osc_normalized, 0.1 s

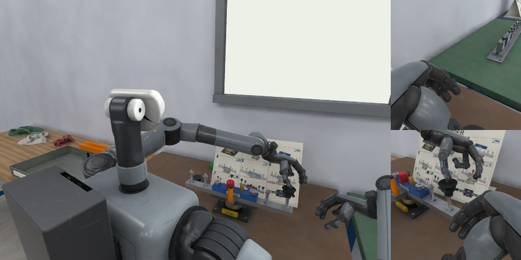R 472 -374 164, -30 53 -79, 87 50 1, 33, tips 16 22 123, 26 71 125, 6 71 124, -13 40 66. L 609 -253 184, -30 -51 -81, -86 50 0, 61, tips 24 -8 123, 27 -86 125, 6 -86 125, -13 -40 67. Base. Camera -213 -370 648, 76 56 -31, 59 -81 -1

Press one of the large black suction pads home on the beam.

[0.000, 0.000, 0.000, 0.000, 0.000, 0.000, 0.32, 0.000, 0.000, 0.000, 0.000, 0.000, 0.000, 0.000, 0.000, 0.000, 0.000, 0.000, 0.000, 0.000, 0.000, 0.000, 0.000, 0.000, 0.000, -0.29, -0.009, 0.005, 0.006, 0.000, 0.000, 0.000, 0.000, 0.000, 0.000, 0.000, 0.000, 0.000, 0.000, 0.000, 0.000]
